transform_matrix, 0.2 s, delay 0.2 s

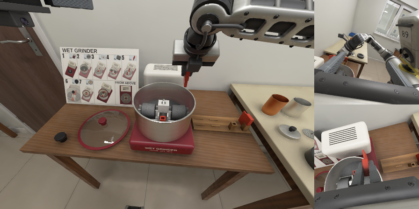R 501 -70 262, 55 -1 -83, -2 -100 1, 13. L 344 163 451, -4 -100 -7, -99 3 12, 110. Base. Head 4 42. Camera 123 6 447, 74 5 -67, 7 -100 0
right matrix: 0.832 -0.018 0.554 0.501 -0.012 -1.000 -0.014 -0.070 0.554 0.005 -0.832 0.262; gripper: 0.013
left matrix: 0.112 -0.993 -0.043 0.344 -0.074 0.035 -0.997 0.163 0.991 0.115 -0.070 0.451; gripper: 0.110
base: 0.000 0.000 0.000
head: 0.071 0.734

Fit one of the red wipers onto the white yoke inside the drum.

right matrix: 0.821 -0.018 0.571 0.506 -0.012 -1.000 -0.013 0.002 0.571 0.004 -0.821 0.220; gripper: 0.000
left matrix: 0.113 -0.993 -0.042 0.344 -0.074 0.034 -0.997 0.163 0.991 0.116 -0.070 0.451
